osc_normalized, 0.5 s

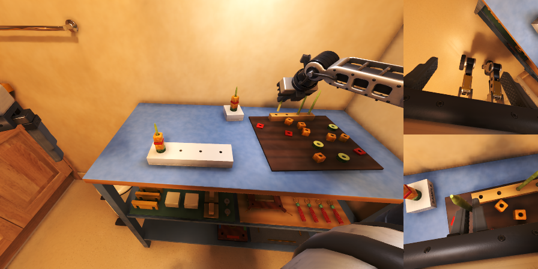R 485 -581 957, 56 -27 -79, -43 -90 0, 8. L 397 169 1054, 0 0 -100, 0 -100 0, 110. Camera 116 -37 1259, 68 -34 -65, -44 -90 0

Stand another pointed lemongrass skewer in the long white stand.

[0.002, 0.740, 0.031, 0.006, -0.003, -0.027, 0.88, 0.000, 0.000, 0.000, 0.000, 0.000, 0.000, -1.00]
